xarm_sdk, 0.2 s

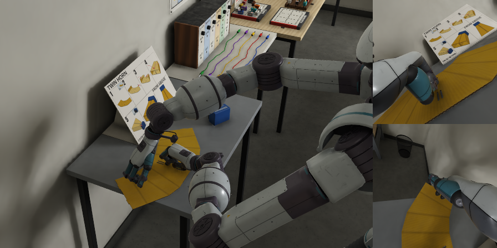R 756 236 80, -10 -22 -97, 41 88 -24, 0, tips 84 118 98, 33 100 130, 7 105 137. L 783 88 15, 57 2 -82, -82 -4 -57, 0, tips 30 -54 100, 26 -61 154, 8 -54 93. Base. Camera -118 1221 1306, 47 -65 -60, -81 -59 1
right.set_servo_cartesian([755.9, 236.5, 80.3, -166.1, 0.4, 155.0])
right.set_gripper_position(0)
right.move_thumb(83.8, 117.6, 98.1)
right.move_index(33.1, 100.4, 129.8)
right.move_middle(6.9, 105.0, 137.2)
left.set_servo_cartesian([782.5, 88.4, 15.4, -145.3, -0.3, -87.1])
left.set_gripper_position(0)
left.move_thumb(29.9, -54.4, 99.8)
left.move_index(25.6, -60.6, 153.9)
left.move_middle(8.4, -54.3, 93.0)
base.move(0.0, 0.0, 0.0)

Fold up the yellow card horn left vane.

right.set_servo_cartesian([756.6, 236.4, 79.2, -166.1, 0.3, 155.0])
right.move_thumb(83.8, 118.1, 98.0)
right.move_index(33.1, 100.3, 129.7)
right.move_middle(7.1, 104.6, 137.8)
left.set_servo_cartesian([782.8, 61.0, 8.9, -145.7, -0.2, -87.2])
left.move_thumb(30.7, -54.9, 100.3)
left.move_index(25.3, -59.8, 153.9)
left.move_middle(8.3, -54.0, 93.4)
base.move(0.0, -0.2, 0.0)
